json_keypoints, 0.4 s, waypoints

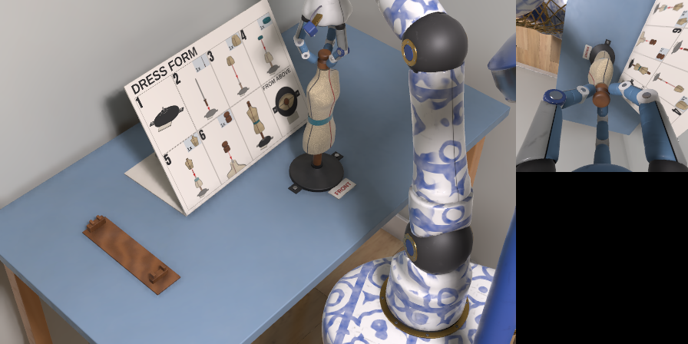R 363 -303 315, -1 2 -100, 85 -53 -2, 23, tips 0 -19 146, 18 9 146, -16 10 146. Base. Camera 7 972 1288, 26 -67 -70, -93 -36 0
{"arm": {"points": [363.9, -305.5, 434.9, 345.0, -291.8, 315.3, 381.5, -314.7, 314.6], "thumb": [0.0, -19.5, 145.9], "index": [18.3, 9.1, 145.6], "middle": [-15.7, 10.3, 146.3]}, "base": [0.0, 0.0, 0.000]}

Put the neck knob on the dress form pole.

{"arm": {"points": [364.0, -306.0, 434.7, 343.9, -310.2, 314.7, 382.7, -296.2, 314.8], "thumb": [0.0, -18.9, 145.8], "index": [17.8, 9.0, 145.6], "middle": [-13.6, 10.0, 145.6]}, "base": [0.1, 0.0, 0.000]}
